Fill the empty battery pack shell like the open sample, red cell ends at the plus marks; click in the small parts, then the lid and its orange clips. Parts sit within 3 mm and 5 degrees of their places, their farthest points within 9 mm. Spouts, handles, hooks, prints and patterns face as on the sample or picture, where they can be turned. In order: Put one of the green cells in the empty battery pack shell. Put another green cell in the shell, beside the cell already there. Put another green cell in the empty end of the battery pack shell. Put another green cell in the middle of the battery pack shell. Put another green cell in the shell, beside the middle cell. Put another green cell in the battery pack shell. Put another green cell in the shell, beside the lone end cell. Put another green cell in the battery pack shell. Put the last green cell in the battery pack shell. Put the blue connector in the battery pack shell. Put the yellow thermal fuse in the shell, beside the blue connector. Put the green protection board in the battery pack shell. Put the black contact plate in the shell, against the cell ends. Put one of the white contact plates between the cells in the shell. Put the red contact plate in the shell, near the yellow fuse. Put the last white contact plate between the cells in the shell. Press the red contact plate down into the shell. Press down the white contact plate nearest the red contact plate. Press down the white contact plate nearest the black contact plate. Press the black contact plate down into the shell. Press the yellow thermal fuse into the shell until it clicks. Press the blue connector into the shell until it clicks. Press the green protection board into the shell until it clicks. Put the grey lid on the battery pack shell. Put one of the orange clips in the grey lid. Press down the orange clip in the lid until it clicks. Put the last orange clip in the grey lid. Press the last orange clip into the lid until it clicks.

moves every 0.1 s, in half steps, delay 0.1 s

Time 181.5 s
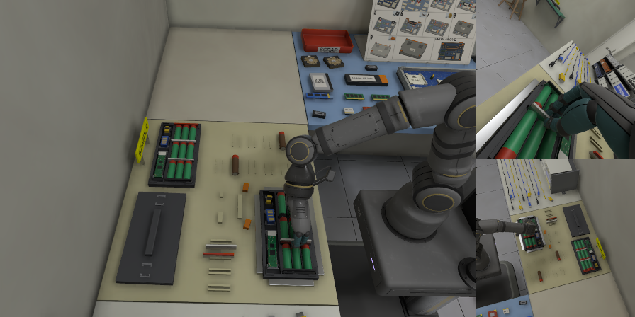C549 R542682344497600492496492400000t513533604i520545605m506545605e610601375

hold
R498500501
hold
hold
hold
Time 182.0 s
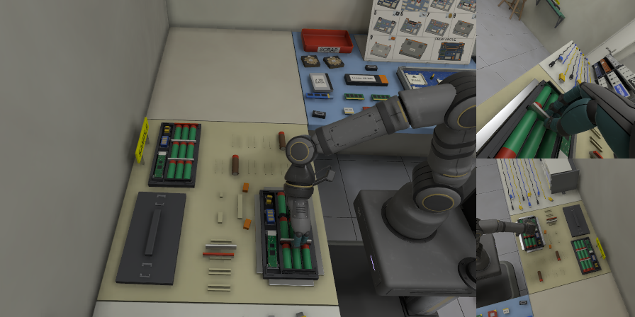C549 R542682344497600493496492400000t513533604i520545605m506545605e610601375

Rt502510497i499495498
Rt501505499i500498500m499497499
Rt499500500i500501500m500501500
Rt500499500
Rt500498500i499501500m500501500
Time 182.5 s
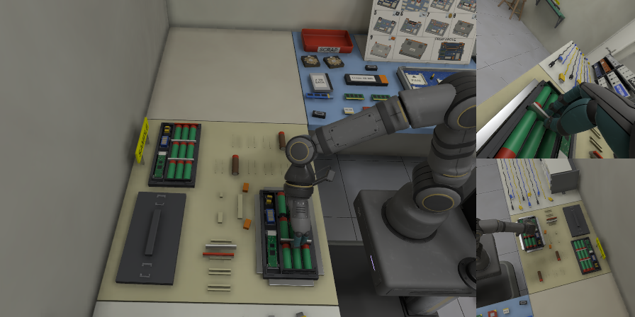C549 R542682344497600492496492400001t513533604i521546606m506546606e610601375

Rt500497500i500502500m500502500
Rt500496500i500503500m500503500
Rt500493500i500505499m500505499
Rt500492500
Rt499492501
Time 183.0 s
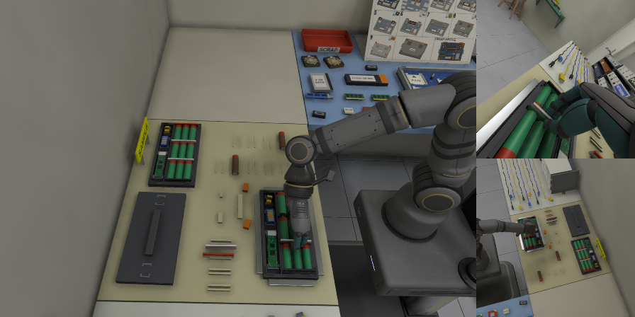C549 R542682344497600492496492400007t513530604i520549606m506550606e610601375

Rm500501500
R501492502
R500480500t499496500
R479466499t500498500
R445460493502500499500t500503500
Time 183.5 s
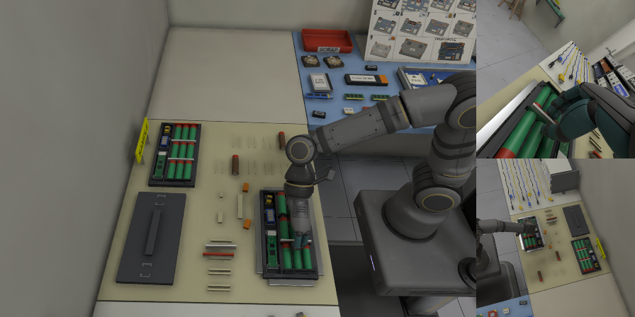C549 R542681344497600492496492400017t512523605i520552605m506553605e611601375

R403466488504498499500t500504500
R372480483506498498500t500504500
R353492481506498498500
R344498480508498498500
R348502480
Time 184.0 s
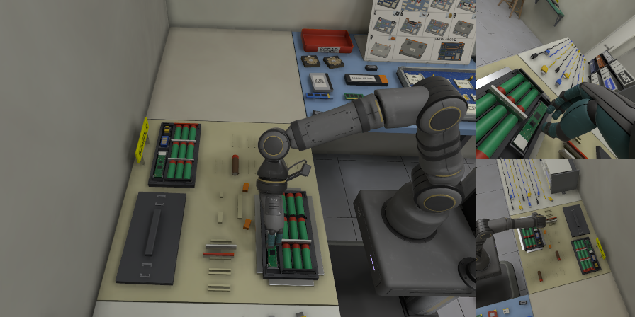C549 R524675341499600495497495400014t513526605i520552605m506553605e596607377

R360504483506500500500
R393512487506500500500
R428522492
R463522495
hold
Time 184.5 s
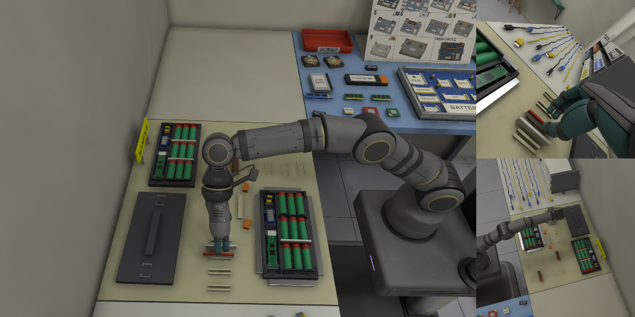C549 R498676338501600500498500400013t513526605i520552605m506553605e573628374

hold
hold
hold
hold
hold
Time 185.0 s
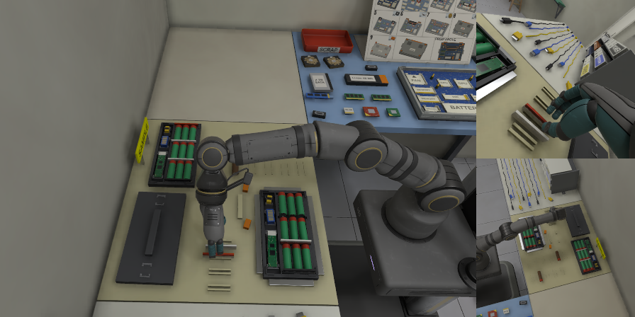C549 R496678338500600500498500400013t513526605i520552605m506553605e571631373

hold
hold
hold
R503512491500498500500
R505526482
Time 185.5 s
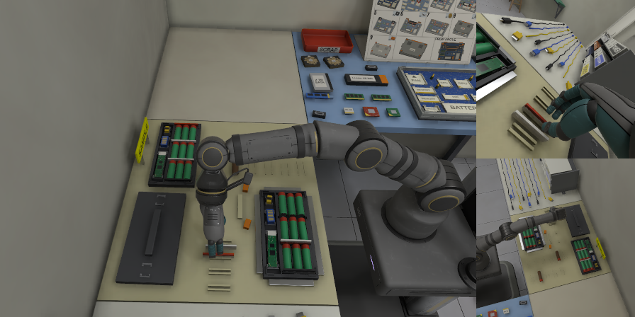C549 R496678338500600500498500400013t513526605i520552605m506553605e571631373

R506536479
R504538488500498500500
R503526495
R500514500
hold
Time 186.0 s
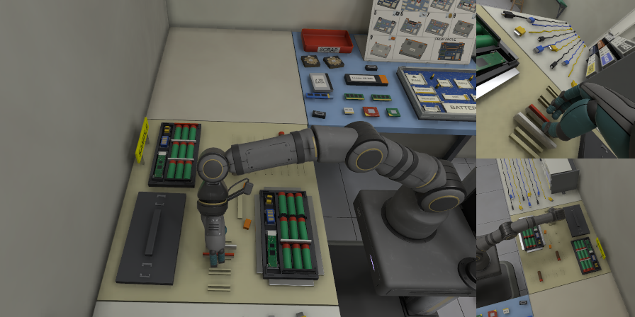C549 R497684335500600500499500400013t513526605i520552605m506553605e571631372

hold
hold
hold
hold
hold
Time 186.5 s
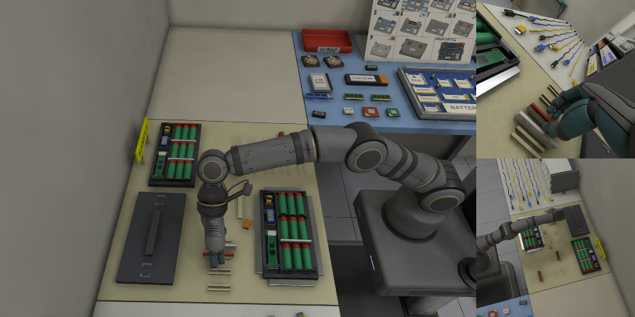C549 R496685335500600500499500400013t513526605i520552605m506553605e571632373

hold
R501500504
hold
hold
R499498504
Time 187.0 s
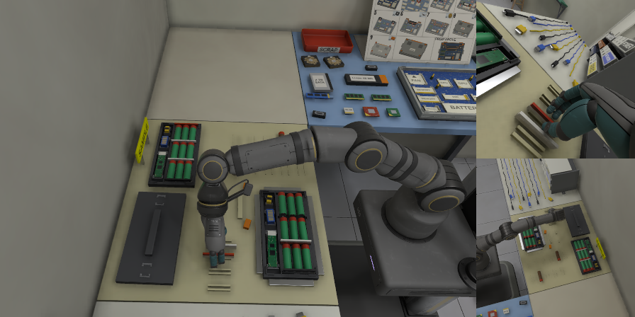C549 R497685335500600500499500400013t513526605i520552605m506553605e571632373

hold
hold
hold
hold
hold
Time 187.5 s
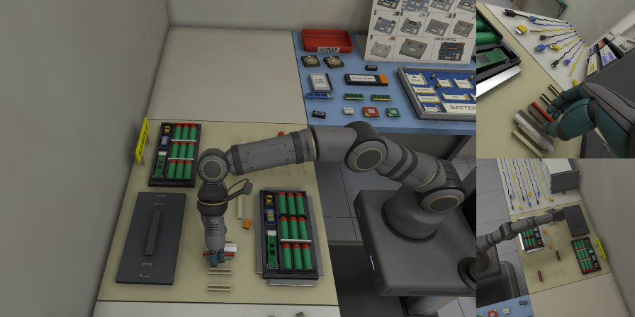C549 R496685336500600500499500400013t513526605i520552605m506553605e571632373

Rt500504500i500497500m500496500
Rt500505500i500496500m500495500
Rt500505500m500495500
Rt500505500i500496500m500495500
Rt500505500i500496500m500495500
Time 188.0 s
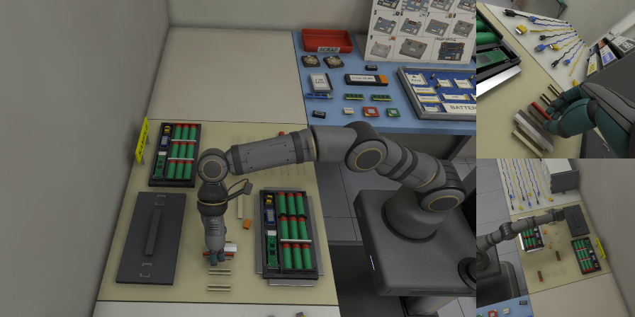C549 R496685336500600500499500400006t513530605i520549605m506548605e571632373

Rt500505500i500496500m500495500
Rt500500499i500495500m499500499
R500500500t500505498i499499499m499497498
Rt501510496i499498498m499495497
Rt501513496i499498498
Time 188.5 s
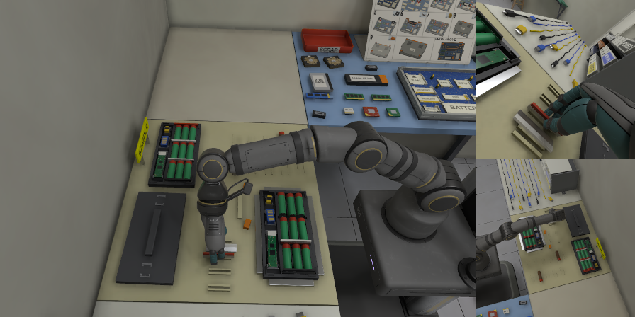C549 R496685336500600500499500400001t512532605i520545606m505546605e571632373

Ri499497499
Rt501510497i499496499
Rm500494498
hold
hold
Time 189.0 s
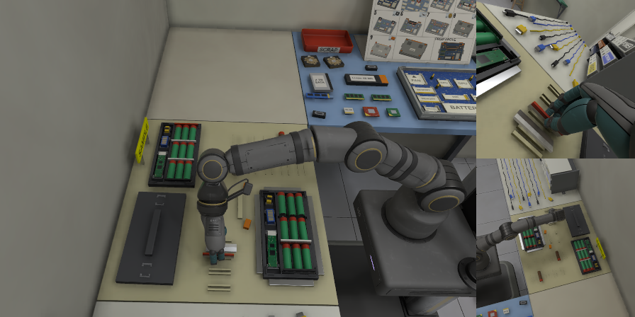C549 R496685336500600500500500400000t513534605i520546605m506546606e571632373

hold
R501480502
R506462504
R522442522
R547434546498500501500
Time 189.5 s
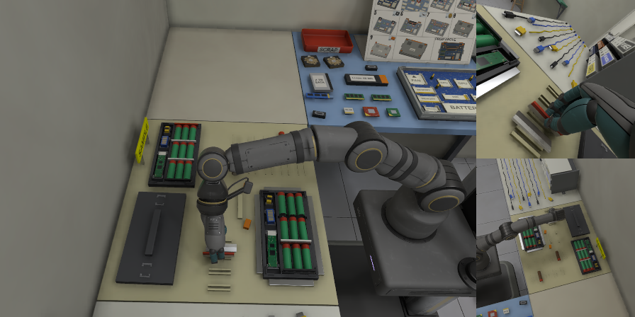C549 R497683336500600500499500400000t513534605i520546605m506546606e571631373

R577448576
R602470599496500501500
R617490613496500499500
R623498619
R626500621497498497500
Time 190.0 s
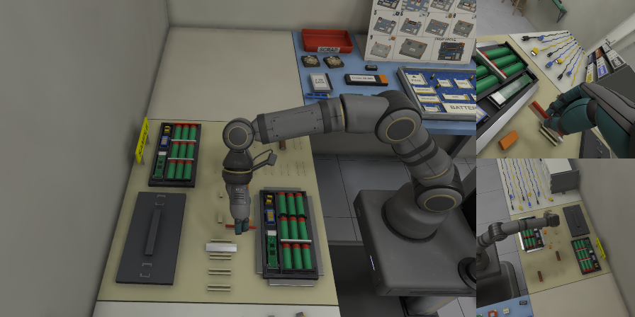C549 R511674350499600498499498400000t513533605i520546605m506545606e586614380

R625500619497498499500
R617502613496500499500
R605506600496500499500
R577518574
R547526546
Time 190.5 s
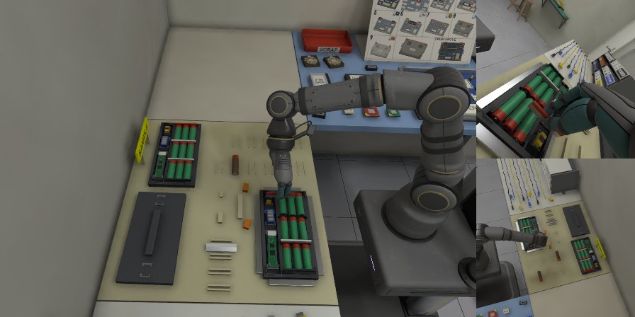C549 R536674373498600495499495400000t513533605i520546605m506545606e605604383

R520524521
hold
R501506504
hold
hold
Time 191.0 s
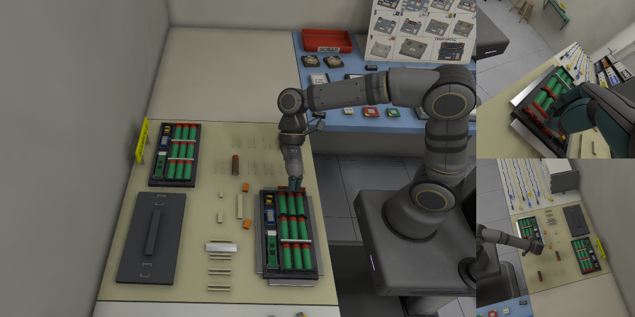C549 R542678379499600495500495400000t513533605i520546605m506545606e607603384

hold
hold
hold
hold
hold
